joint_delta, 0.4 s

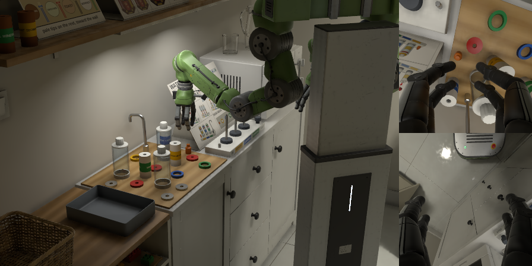R joints -13 -50 90 78 106 163 30, 366 -130 971, 0 0 -100, 0 100 0, 126, tips 18 -74 147, 18 74 147, -18 74 147, -18 -74 147. L joints 36 -20 67 71 105 165 39, 387 417 942, 0 0 -100, -86 50 0, 32, tips 19 24 146, 18 -24 147, -18 -24 147, -18 24 147. Torso joints 740. Base. Camera -1629 916 1749, 89 -25 -38, -27 -96 -1

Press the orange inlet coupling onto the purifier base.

L528550377572500501720501i500500500m500500500r500500500 B500500500
